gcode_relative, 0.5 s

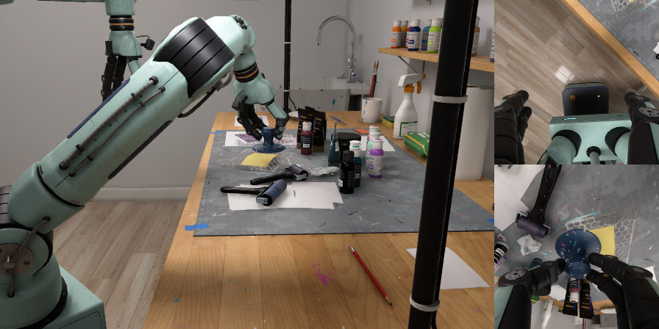R 727 -176 108, 49 5 -87, -11 99 0, 33, tips 0 -28 176, 15 28 178, -15 26 178. L 460 74 194, 0 0 -100, 0 -100 0, 152, tips 0 92 177, 15 -91 178, -15 -91 178. Camera -135 -957 370, 67 68 -29, 71 -71 -1

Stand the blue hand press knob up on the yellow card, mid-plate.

T1 G91 G1 X34.6 Y62.5 Z-34.6 A0.0 B-0.1 C2.6 S18.1
T2 G91 G1 X0.0 Y-0.1 Z0.0
